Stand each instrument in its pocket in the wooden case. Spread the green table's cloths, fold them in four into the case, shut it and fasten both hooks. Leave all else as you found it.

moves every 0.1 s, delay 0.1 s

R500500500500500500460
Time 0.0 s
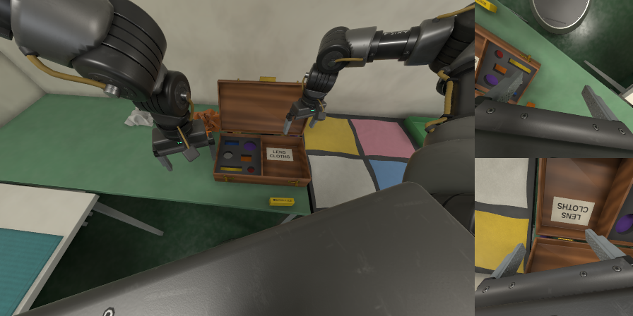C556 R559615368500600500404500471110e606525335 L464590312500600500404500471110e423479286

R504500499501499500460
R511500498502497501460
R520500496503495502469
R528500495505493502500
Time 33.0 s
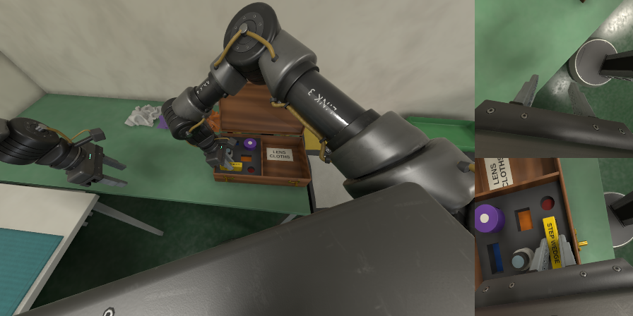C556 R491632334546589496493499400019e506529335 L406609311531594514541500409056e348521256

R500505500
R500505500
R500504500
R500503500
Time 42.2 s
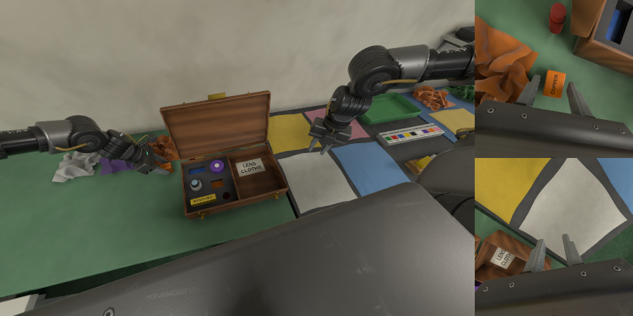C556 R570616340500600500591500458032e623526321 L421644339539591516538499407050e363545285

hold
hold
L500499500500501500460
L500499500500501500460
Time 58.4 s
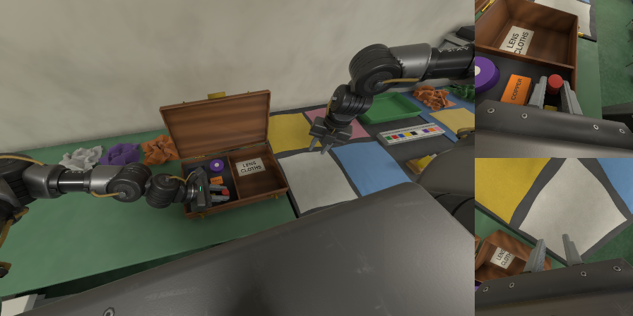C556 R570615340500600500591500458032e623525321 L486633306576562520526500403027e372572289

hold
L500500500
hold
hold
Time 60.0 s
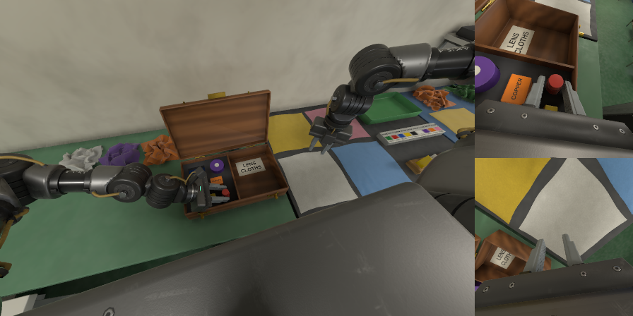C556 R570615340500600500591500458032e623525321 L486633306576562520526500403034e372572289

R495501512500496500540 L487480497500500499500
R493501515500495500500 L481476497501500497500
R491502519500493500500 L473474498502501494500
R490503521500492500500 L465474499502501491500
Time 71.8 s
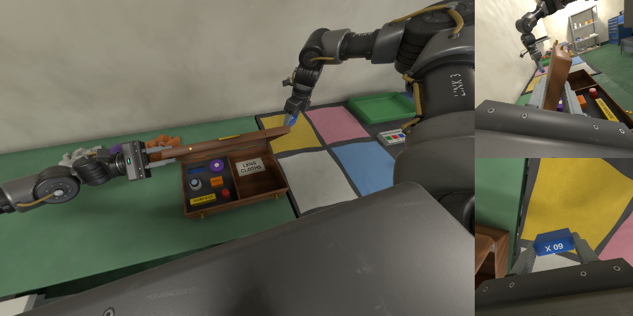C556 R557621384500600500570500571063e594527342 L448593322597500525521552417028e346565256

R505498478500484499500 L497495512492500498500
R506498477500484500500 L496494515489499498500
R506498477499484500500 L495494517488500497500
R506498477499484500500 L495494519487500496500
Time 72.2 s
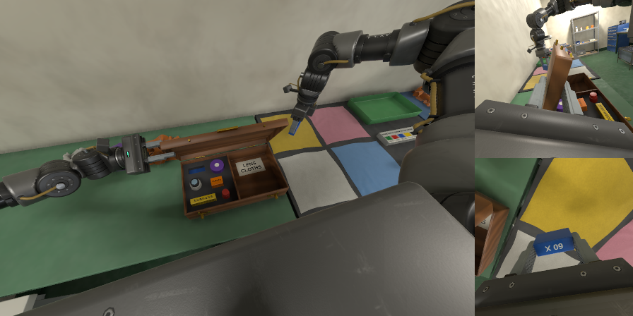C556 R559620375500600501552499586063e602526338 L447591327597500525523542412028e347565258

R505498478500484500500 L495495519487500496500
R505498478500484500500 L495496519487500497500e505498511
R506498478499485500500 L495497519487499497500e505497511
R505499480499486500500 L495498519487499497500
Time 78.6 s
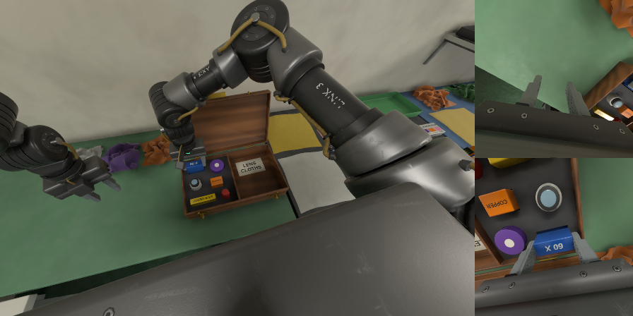C556 R454629332499600500403499475063e508528336 L400609296500600500582501557045e354518265

hold
R501501500
R502502500
R501504499
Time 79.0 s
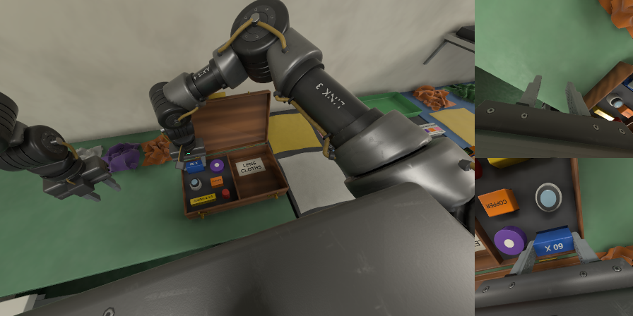C556 R455629332499600500403499475063e508528336 L400609296500600500582501557045e354518265

R500505500
R500505500
R500505500
R500505499
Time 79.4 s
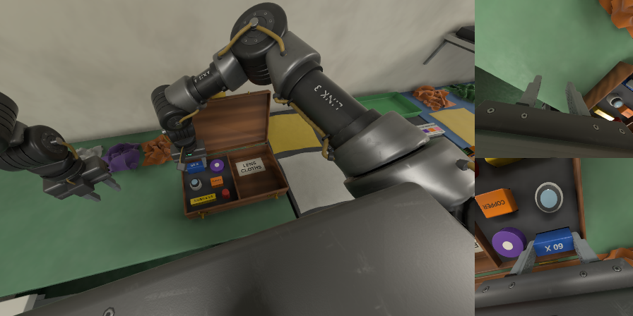C556 R455631332499600500403499475063e508529337 L400609296500600500582501557045e354518265

R500505500
R500505500
R500504500
R500503500
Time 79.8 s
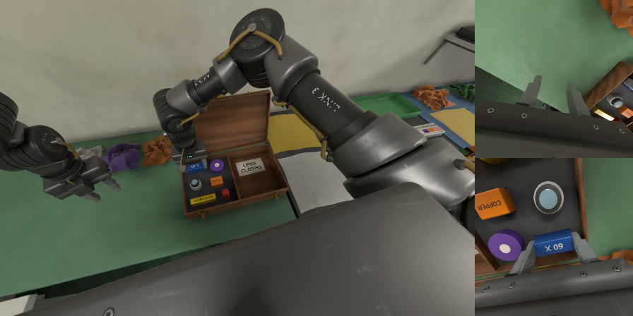C556 R455634332499600500403499475063e508531337 L400609296500600500582501557045e354518265

R500502500
R501502500
R501502500500500499500
hold
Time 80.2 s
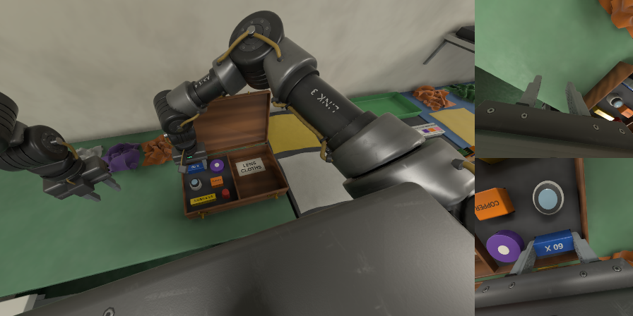C556 R455634332499600500403499475063e508532337 L400609297500600500582501557045e354518265

hold
R500500500
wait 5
R500500500500500500510
R500500499500500500507
hold
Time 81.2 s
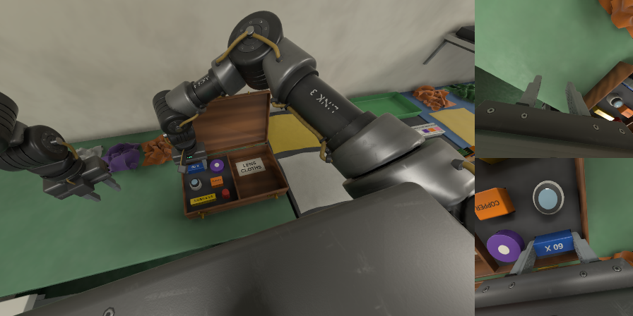C556 R455634332500600500403500475063e507532337 L400609296500600500582501557045e354518265

hold
hold
hold
R501493500
R501484500
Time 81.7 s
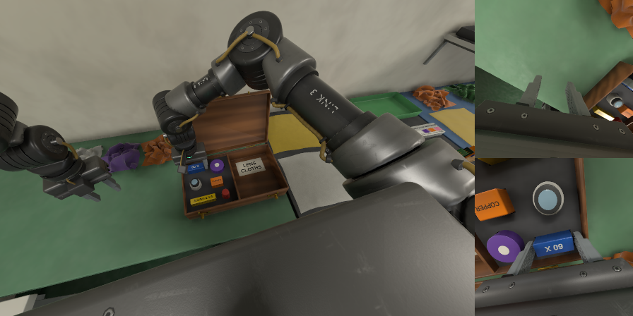C556 R455634332500600500403500475070e507532336 L400609296500600500582501557045e354518265

R502474500500501500500
R503470498500503500500
R508476498500508500500
R513486497500514500500
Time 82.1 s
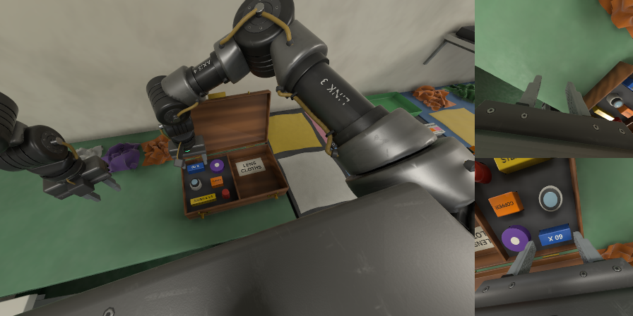C556 R456624332500600500402500478070e509525336 L400609297500600500582501557045e354518265

R516493498500517500500
R515496498500517500500
R515498498500517500500
R515498497500517500500
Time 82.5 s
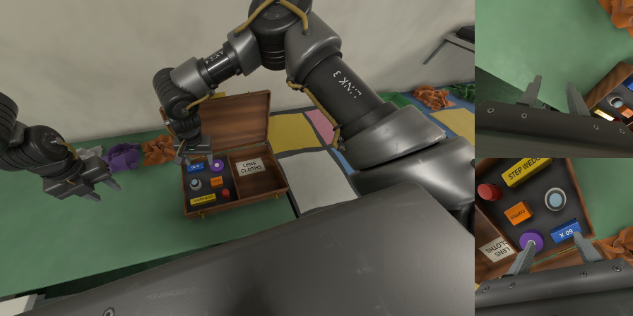C556 R462621330500600500400500502070e515522339 L400609296500600500582501557045e354518265

R516498497499517500500
R516498498499517500500
R516498499500517500500
R516498498500517500500
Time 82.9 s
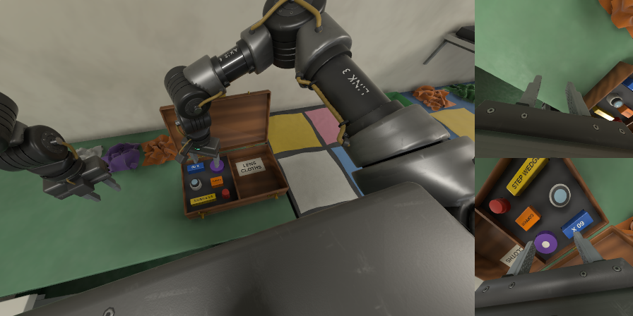C556 R469620330499600500404499527070e522523342 L400609296500600500582501557045e354518265

R515498497500517500500
R515497498500517499500
R515498498500517499500
R515498498500517500500
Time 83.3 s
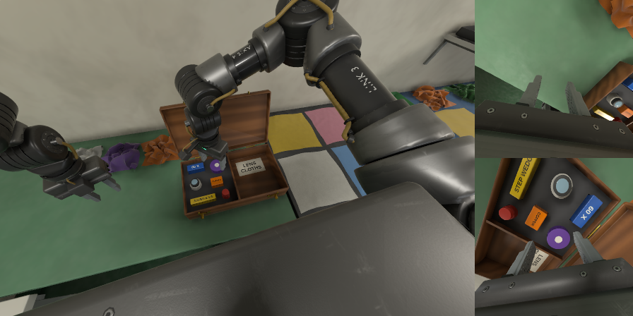C556 R475619329500600500414500551070e527523344 L400609296500600500582501557045e354518265

R514499498500518500500
R513500499500517500500
R513500500500517500500
R512500500500517500500
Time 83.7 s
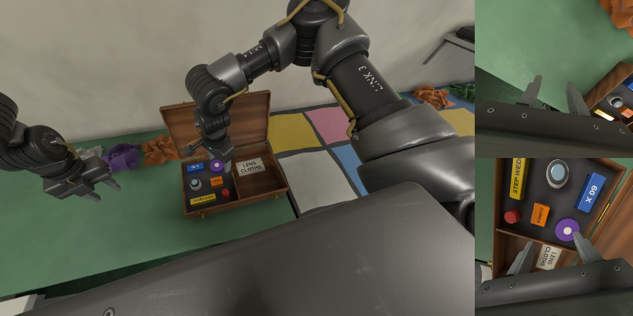C556 R481619328500600500429499571070e533524346 L400609296500600500582501557045e354518265

R512500499500517500500
R512500499500517500500
R513500500500517500500
R513500500500517500500
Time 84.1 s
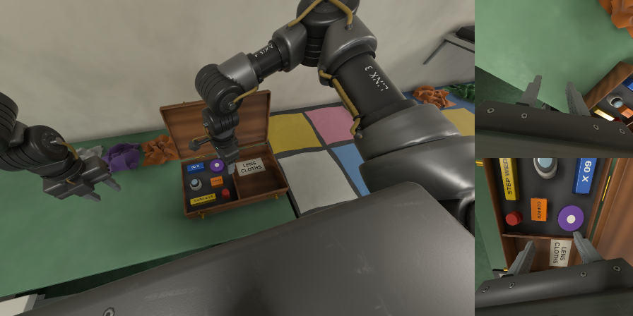C556 R486619328499600501450499586070e538525347 L400609296500600500582501557045e354518265

R513500500500517500500
R512500499500517500500
R512500499500517500500e510497501
R512500500500517500500
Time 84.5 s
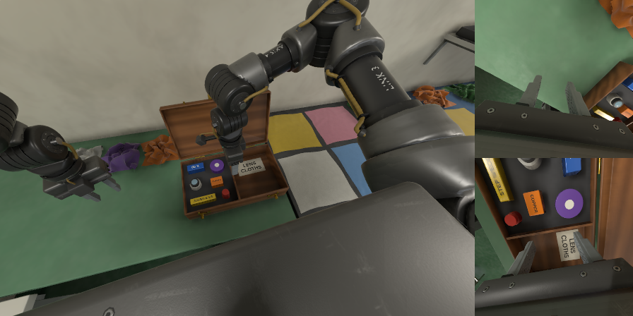C556 R491619328499600501473499596070e543525348 L400609296500600500582501557045e354518265

R512500500499517499500
R512500500499517499500
R512500499500517500500
R512500499500517500500
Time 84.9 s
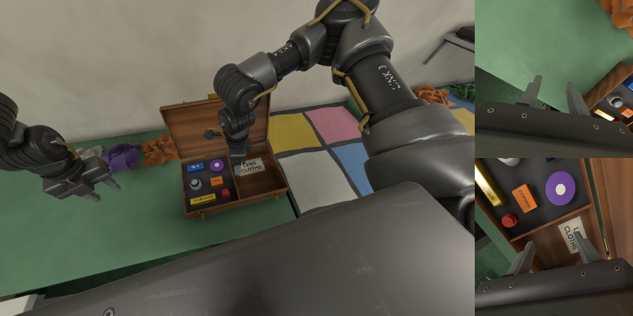C556 R496619328500600500498500600070e547525349 L400609296500600500582501557045e354518265

R513500499500517500500
R513500499500517500500
R511500500500515500500
R509499500500512500500
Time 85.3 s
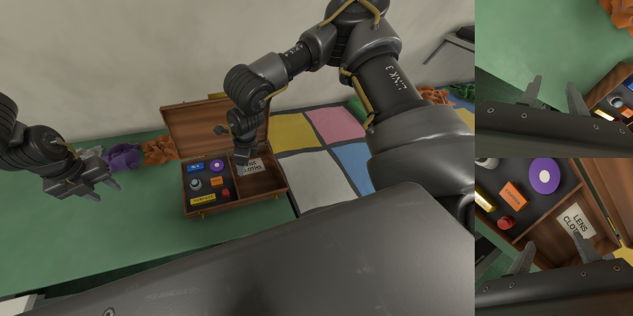C556 R501619327500600500523500597070e552526349 L400609297500600500582501557045e354518265

R507499500500509500500
R505500500500507500500
hold
hold
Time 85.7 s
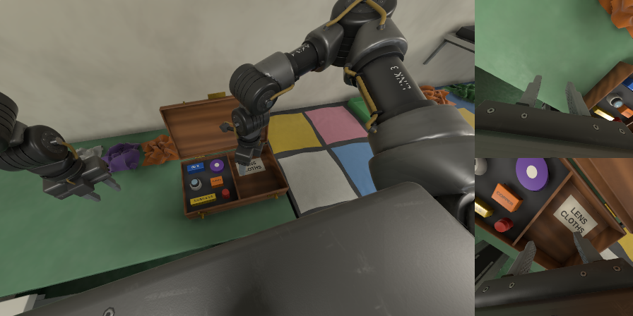C556 R504619327500600500535500594070e555526350 L400609296500600500582501557045e354518265

hold
R500498500 L500498500
R500492500e498490499 L500492500e500492500
R500484500e498482500 L500484500e500484500
R500477500e499476500 L500477500e500477500
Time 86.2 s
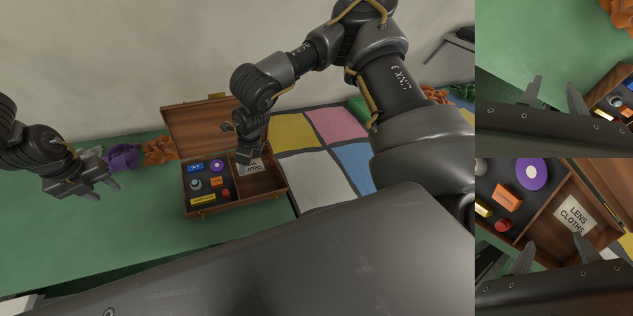C556 R504618327500600500535500594070e555525349 L400608296500600499582501557045e354517265

R500473499e500474499 L500473499e500475499
R500472500e500473499 L500472500e500474498
R500475500e500476500 L501475500e500476499
R500477500e500478500 L500478500e500478500
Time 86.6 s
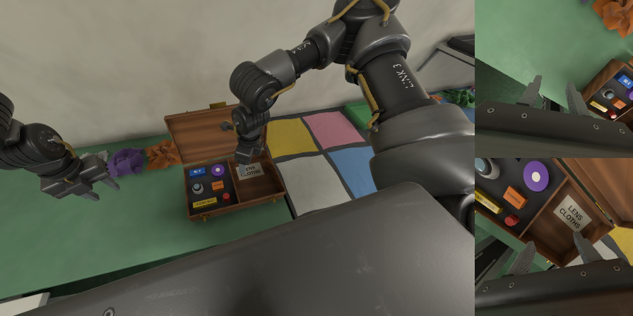C556 R504617328500600500535500594070e555524349 L400607297500600500582500557045e354517264

R501479500e500479500 L500479500e500479500
R501479500e500479500 L500478500e500479500
R500481500e499480500 L500480500e500480501
R500486500e498485501 L500486499e500483502
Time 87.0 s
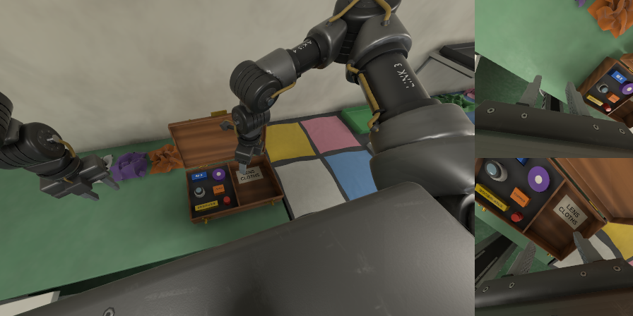C556 R504617327500600500535500594070e556524349 L400607297500600500582501557045e354517264

hold
hold
hold
hold
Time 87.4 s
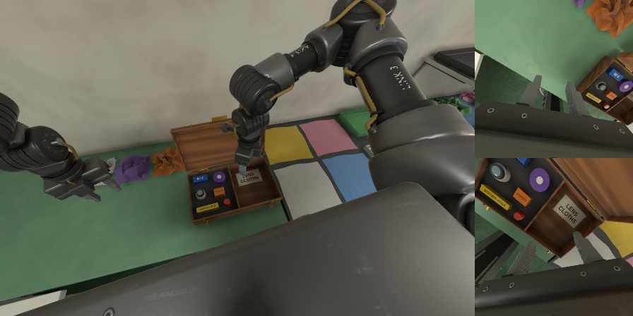C556 R504619328500600500535500594070e555526350 L400609296500600500582501557045e353518265

R500499499
B500500502
B500500512
B500500529
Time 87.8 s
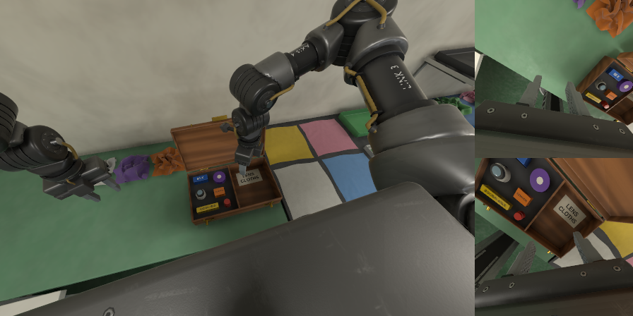C556 R504619327500600500535500594070e555526349 L400609296500600500582501557045e353518265

B500500546
R497499499 B500500556
L498500498 B500500558
B500500551
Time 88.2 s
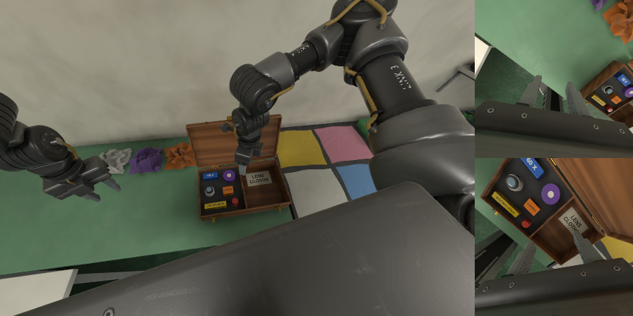C556 R504619327500600500535500594070e555525349 L400609296499600499582501557045e353518265

B500500536
B499500518
R503500501
R503500501 L502499502 B500500500
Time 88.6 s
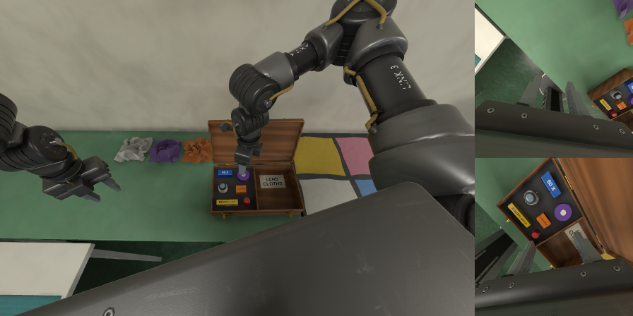C556 R504619328500600500535500594070e556525350 L400609296500600500582500557045e354518265

L501500501 B500500502
B500500505
R499500499 B500500507
B500500508
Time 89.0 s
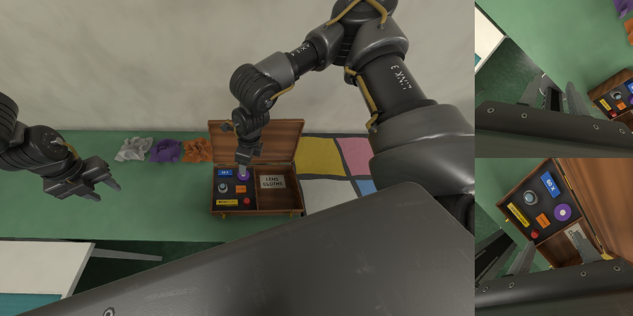C556 R504619328500600500535500594070e555525349 L400609296499600500582501557045e353518265

B500500509
B500500511
B500500512
B500500513
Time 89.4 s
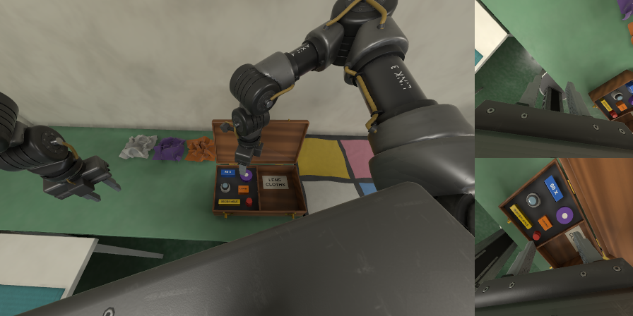C556 R504619327500600500535500594070e555526349 L400609297500600500582501557045e353518265

B500500514
B500500515
B500500516
B500500516
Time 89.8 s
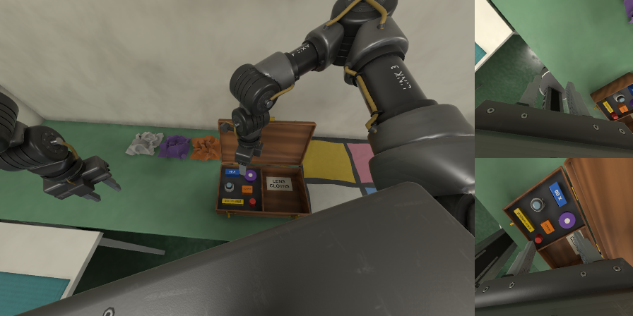C556 R504619327500600500535500594070e555525349 L400609297500600500582501557045e354518265

B500500517
B500500517
B500500518
B500500518
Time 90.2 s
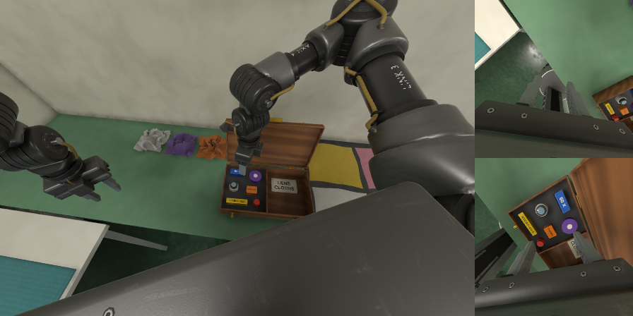C556 R504619327500600500535500594070e555525349 L400609296500600500582501557045e354518265

B500500518
B500500517
B500500517
B500500517
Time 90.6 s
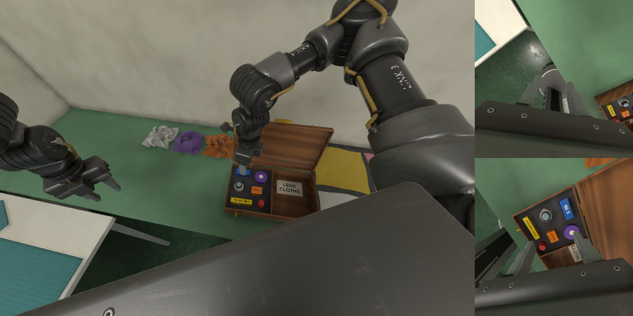C556 R504619328500600500535500594070e555525349 L400609297500600500582501557045e354518265

B500500516
B500500515
B500500515
B500500515
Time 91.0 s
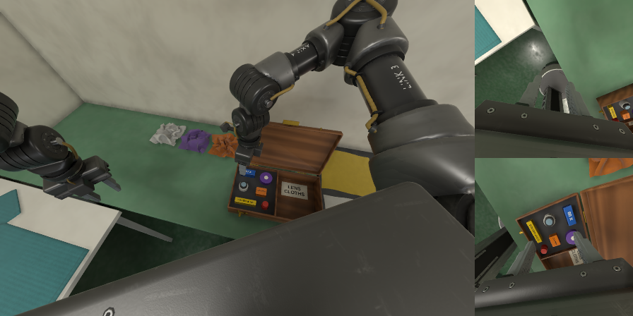C556 R504619328500600500535500594070e555525349 L400609297500600500582501557045e354518265

B500500514
B500500512
B500500510
B499500509
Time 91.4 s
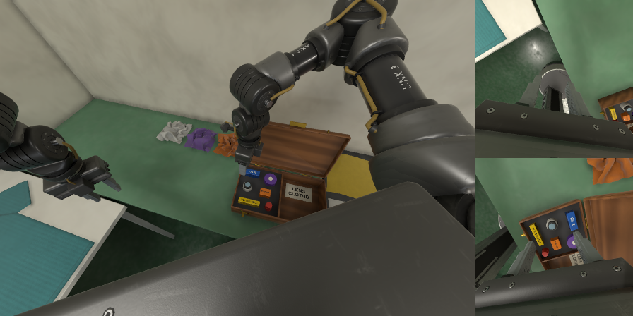C556 R504619328500600500535500594070e555525349 L400609297500600500582501557045e354518265

B499500508
B500500507
B500500506
B500500504
